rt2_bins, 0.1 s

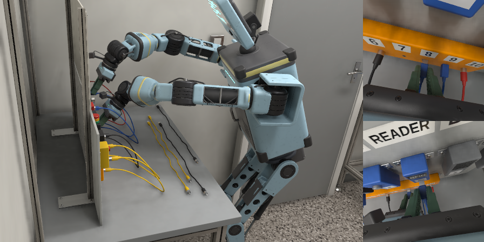R 738 -74 228, 51 11 -85, 21 -98 0, 15. L 724 1 92, 65 12 -75, 20 -98 1, 15. Base. Camera 601 1469 848, -15 -88 -44, -99 13 7

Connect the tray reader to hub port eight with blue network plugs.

0 127 128 128 127 129 129 255 128 128 128 128 128 128 255 128 128 128
